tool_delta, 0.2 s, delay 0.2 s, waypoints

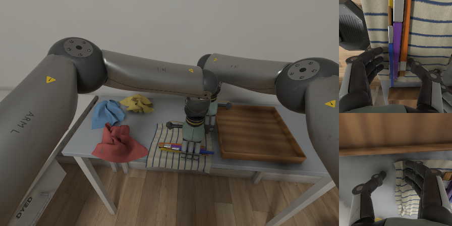R 158 531 539, 1 100 3, -7 3 -100, 42, tips 0 -30 145, 23 30 147, 0 29 147, -23 29 146. L 83 530 402, -1 100 0, 19 0 98, 54, tips 0 36 145, 23 -35 147, 0 -35 146, -23 -35 147. Base. Camera 551, 0 65 76, 100 0 0

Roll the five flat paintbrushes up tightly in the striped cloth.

R500497502501500500500t500500500i500499500m500499500r500500500 L500500500500500500501t500500500i500499500m500500500r500500500 B500500500
